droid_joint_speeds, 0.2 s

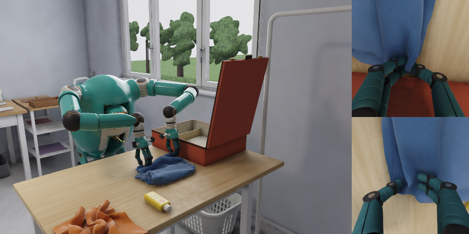R joints 92 44 -75 106 -113 83 -98, 490 -58 29, 20 0 -98, 98 2 20, 29, tips 0 -24 146, 12 22 146, -12 22 147. L joints 96 58 -81 109 -101 77 -106, 483 138 35, 9 0 -100, -100 0 -9, 0, tips 0 5 144, 12 -13 144, -12 -8 147. Torso joints 424. Base. Camera 1625 -822 624, -73 63 -25, 65 76 -1

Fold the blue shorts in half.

[0.00, 0.00, 0.00, 0.00, 0.00, 0.00, 0.00, 0.78, 0.000, 0.005, 0.000, 0.000, -0.005, -0.002, 0.000, 0.000, 0.000, 0.00, 0.00, 0.00, 0.00, 0.00, 0.00, 0.00, 1.00, 0.000, 0.000, 0.000, 0.000, 0.000, 0.000, 0.000, 0.000, 0.000, 0.000, 0.000, 0.000, 0.00]
